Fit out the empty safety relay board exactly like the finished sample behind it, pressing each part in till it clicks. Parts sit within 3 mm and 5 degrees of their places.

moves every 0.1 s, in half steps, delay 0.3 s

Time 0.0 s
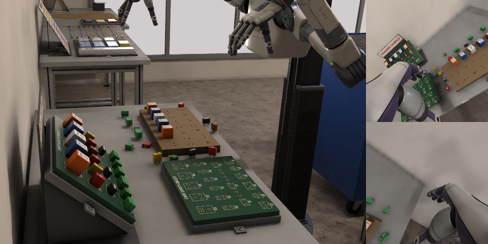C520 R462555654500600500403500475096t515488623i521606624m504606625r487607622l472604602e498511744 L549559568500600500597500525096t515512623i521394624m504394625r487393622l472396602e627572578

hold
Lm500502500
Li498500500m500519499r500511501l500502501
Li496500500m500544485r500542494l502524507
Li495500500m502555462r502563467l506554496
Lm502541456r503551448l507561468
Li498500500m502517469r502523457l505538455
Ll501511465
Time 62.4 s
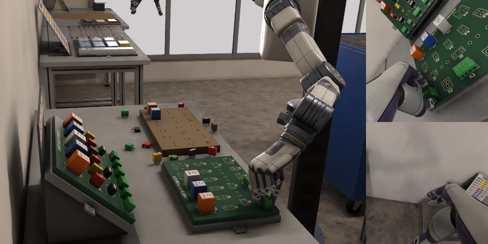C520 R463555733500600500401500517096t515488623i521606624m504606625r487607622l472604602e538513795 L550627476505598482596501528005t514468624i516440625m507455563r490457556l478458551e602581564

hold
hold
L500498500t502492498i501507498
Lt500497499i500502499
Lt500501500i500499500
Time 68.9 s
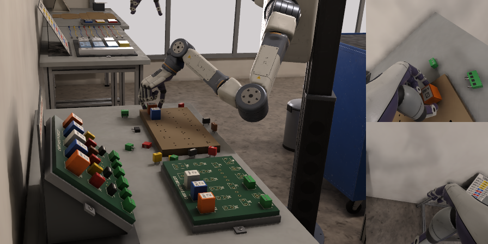C520 R463555733500600500401500517096t515488623i521606624m504606625r487607622l472604602e538513795 L476624633500600500597500526024t515481624i515426625m506457574r490460566l479461559e556604586

Lt500497500i500505500
Li500503499
Lt501492498i501509497m500500498r500500498l500500498
Lt501487497i501513496m500500497r500500497
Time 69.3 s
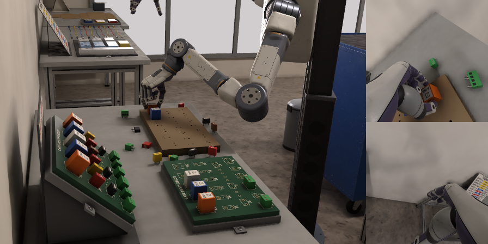C520 R463555733500600500401500517096t515488623i521606624m504606625r487607622l472604602e538513795 L476624633500600500597500526017t515476624i515431626m506457574r490460566l479461559e556604586

Lt501486497m500500497l501500497
L500498500i502513497m500500497r500500497
L500492500t501486497i502513497m500500497r500500497l501499497
L500482500m500500497
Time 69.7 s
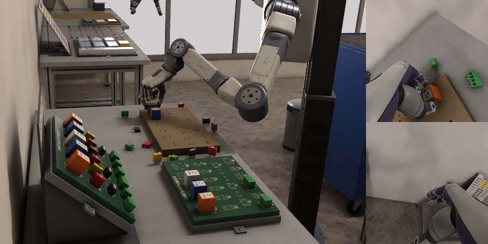C520 R463555733500600500401500517096t515488623i521606624m504606625r487607622l472604602e538513795 L476624633501600500597500526015t515475624i515433625m506457571r490460564l479461558e556604586

L500466500m500500497r500500497l500500498
L502450496m500500497l500500498
L506432479m500500497r500499497l500500498
L511424454
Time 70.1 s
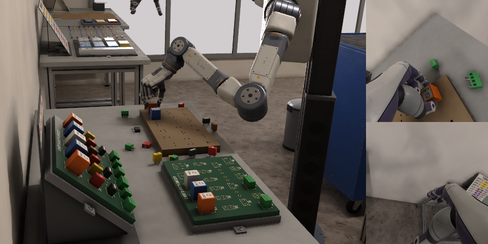C520 R463555733500600500401500517096t515488623i521606624m504606625r487607622l472604602e538513795 L476622633501600500597500526015t515475624i515433625m506457568r490460560l479460554e556604586

L519432421m500499498l500499499
L524452396
L528472382r500499499l500499499
L529486376
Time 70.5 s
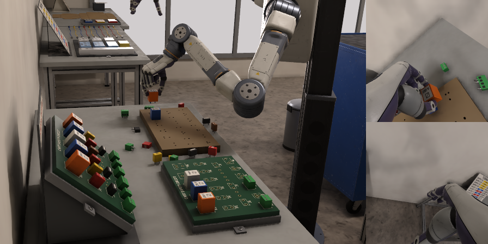C520 R463555733500600500401500517096t515488623i521606624m504606625r487607622l472604602e538513795 L477611629500600500597500526015t515475624i515433625m506457565r490459558l479460552e553600583

L531496375500498500500
L531500373m500499499r499499499l500499499
L529500374
L529500374
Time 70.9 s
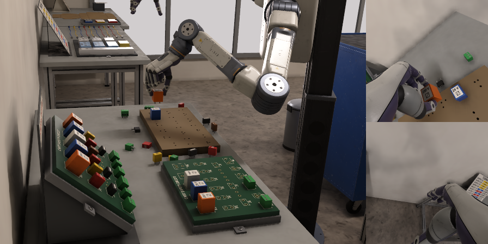C520 R463555732500600500401500517096t515488623i521606624m504606625r487607622l472604602e538513795 L482605605501600500597500526015t515475624i515433625m506456563r490458557l478459551e566592571

L529500374
L529500374
L529500374
L531500375
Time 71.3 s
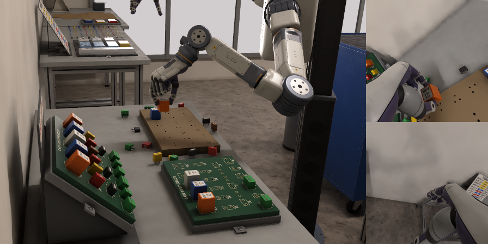C520 R463555733500600500401500517096t515488623i521606624m504606625r487607622l472604602e538513795 L488604581500600500596500527016t515475624i515433625m506455563r490458556l478458551e582592569

L531500375
L529502376
L528508380500500502500
L526516384
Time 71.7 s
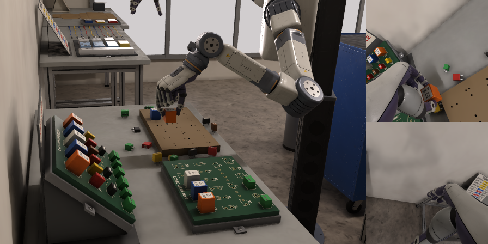C520 R463555733500600500401500517096t515488623i521606624m504606625r487607622l472604602e538513795 L494605557500600500596500527016t515475624i515433625m506455563r490458556l478458551e589593570

L524530400
L518542419
L512550446
L506550469
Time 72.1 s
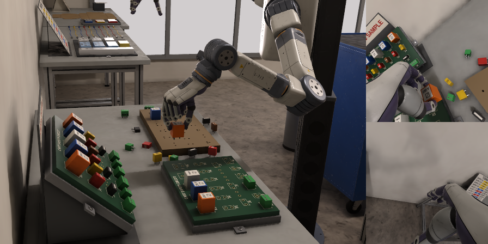C520 R463555733500600500401500517096t515488623i521606624m504606625r487607622l472604602e538513795 L499607534500600501596500526016t515475624i515433625m506455563r490458556l478458551e591592569

L505542487
L502530496
L500516500
hold
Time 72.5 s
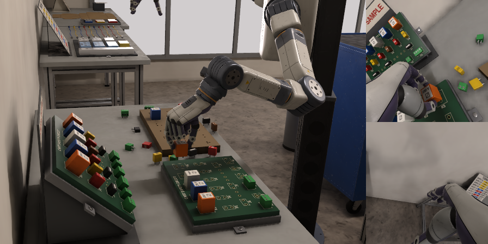C520 R463555733500600500401500517096t515488623i521606624m504606625r487607622l472604602e538513795 L501616524500600501596500527016t515475624i515433625m506455563r490458556l478458551e591593569

hold
hold
L498502500498500498500
L496506500498502496500
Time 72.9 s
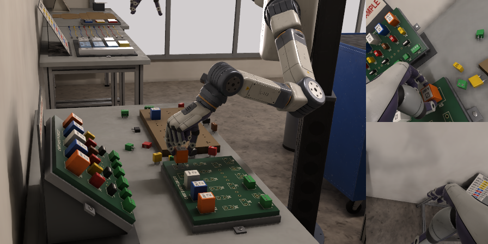C520 R463555733500600500401500517096t515488623i521606624m504606625r487607622l472604602e538513795 L502619524500600500596500527016t515475624i515433625m506455563r490458556l478458551e591594570

L496508500498502496500
L498510500
L500510500t500486496r500499500
L500512500
hold
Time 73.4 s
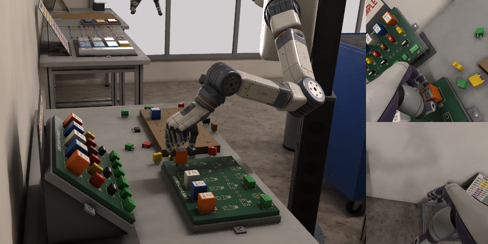C520 R463555733500600500401500517096t515488623i521606624m504606625r487607622l472604602e538513795 L501620524501600499597499526016t515475624i515433625m506455563r490458556l478458551e591594570

hold
hold
L500512500t501484496i503516496
L500520500t501479494i503520494
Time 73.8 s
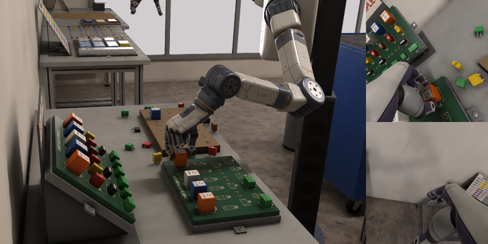C520 R463555733500600500401500517096t515488623i521606624m504606625r487607622l472604602e538513795 L501621524501600499597499526016t515474624i515433625m506455563r490457556l478458551e591594570

L502526500t501478493i503521493
L502530498
L500528498
L500524498
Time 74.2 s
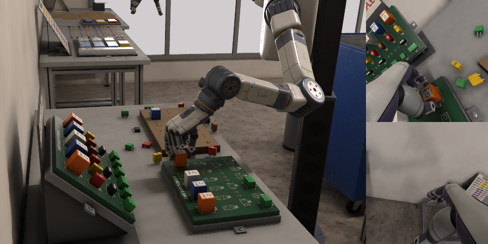C520 R463555733500600500401500517096t515488623i521606624m504606625r487607622l472604602e538513795 L501622524501600498597499526015t515474624i516433625m506455563r490457556l478458551e591594570

Lt502478494
hold
hold
L500506500t501482495i502517495
L500496500t502484496i502514496
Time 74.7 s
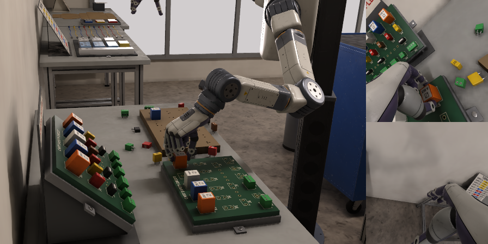C520 R463555733500600500401500517096t515488623i521606624m504606625r487607622l472604602e538513795 L501623524501600498597500526015t515474624i516434625m506455563r490457556l478458551e591595571

L500494500t502486497i502513497
Lt501487497i502511497
Lt500488497
Li501510498
L500496500t501489498
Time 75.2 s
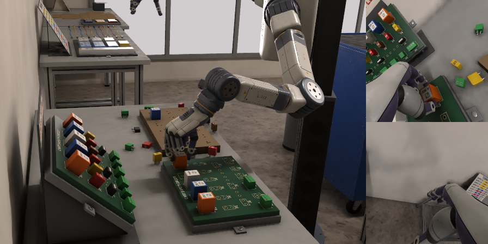C520 R462556732500600500401500517096t515488623i521606624m504606625r487607622l472604602e538513795 L501623523502600499597499526016t515475624i516433625m506455563r490457556l478458551e591595570

Lt500495499i500505499
L500498500t501500500i500500499
Lt500502500i500498500
Lt500504500i501496500
Lt500505500i501495500m500501503r500501502l500501501
Li500495500m500501506r500500504l501503503
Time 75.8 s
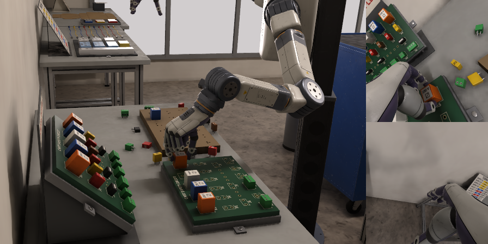C520 R463555733500600500401500517096t515488623i521606624m504606625r487607622l472604602e538513795 L501623524502600499597499526017t515476624i515432625m506455563r490457556l478458551e591595570

L500502500r500501505l500501504
Lm500500506r500501503l501501503
L500490502m500500505r500503504l501501506
L500470504m500501505r500502504
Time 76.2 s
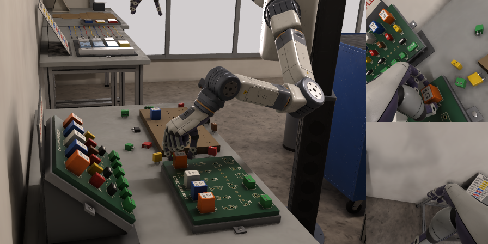C520 R463555733500600500401500517096t515488623i521606624m504606625r487607622l472604602e538513795 L501622524501600499597499526024t515480624i516426625m506456565r490458558l478459552e591594570

L495454525r500501504
L487454558e507494495
L479466591
L475478612r500500501
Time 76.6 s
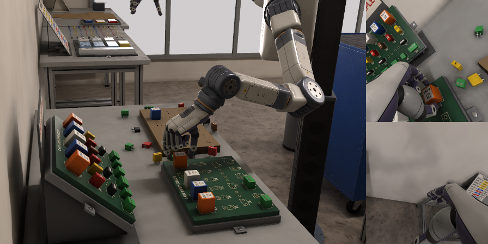C520 R463555733500600500401500517096t515488623i521606624m504606625r487607622l472604602e538513795 L501620524501600499597499526025t515481624i515425625m506456573r490460563l479461558e591594570

L473490622
L471496626
L473500624
L473502624502500502500
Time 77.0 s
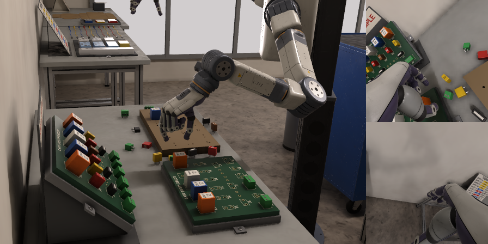C520 R463555733500600500401500517096t515488623i521606624m504606625r487607622l472604602e538513795 L498613539502600498597499526025t515481624i515425625m506457574r490460565l479461559e592594570

L471502626
L471500624
L471500626
L471500624
